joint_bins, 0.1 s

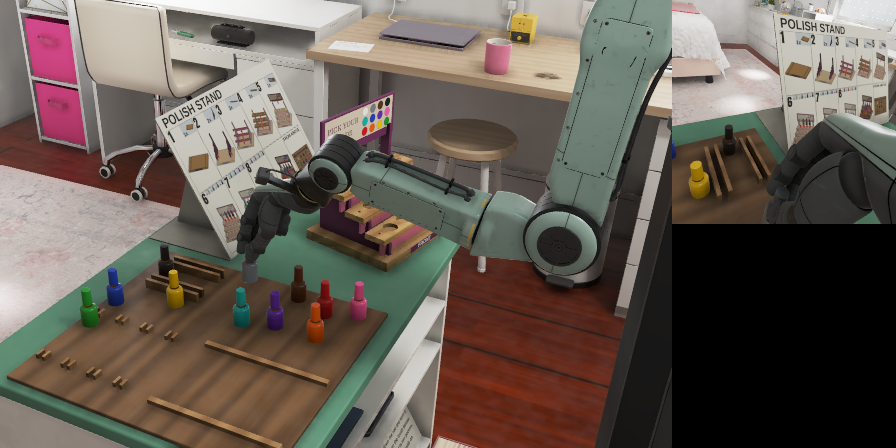R joints 28 -2 103 -16 -60 60, 540 -266 112, 40 9 -91, 23 -97 0, 6, tips 20 43 148, 31 67 150, 8 69 150, -13 51 68. Torso joints 706. Base. Camera 480 900 803, -6 -87 -48, -100 6 2

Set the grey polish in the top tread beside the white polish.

137 126 134 131 124 121 0 128 128 128 128 128 128 128 128 128 128 128 128 128 128 128 128
